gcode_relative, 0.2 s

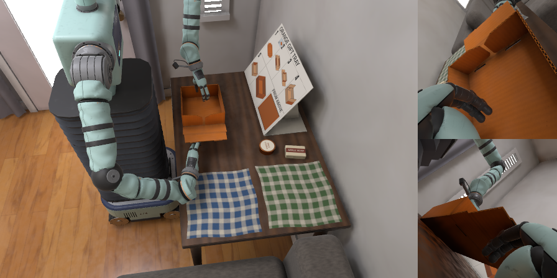R 322 -267 39, 28 72 -63, 23 59 78, 49, tips 12 8 104, 17 71 106, 4 70 105. L 373 13 78, 1 -4 -100, -41 91 -4, 55, tips 12 -6 104, 18 -73 105, 3 -73 105. Base. Camera 290 -987 1063, 7 60 -79, 99 -13 -1

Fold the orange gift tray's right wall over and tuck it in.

T2 G91 G1 X-0.2 Y-12.1 Z-9.9 A1.2 B0.2 C1.9 S59.4
T2 M100 (thumb) 0.0 2.8 0.0
T2 M100 (index) 0.0 -2.1 0.1
T2 M100 (middle) 0.0 -2.6 0.0
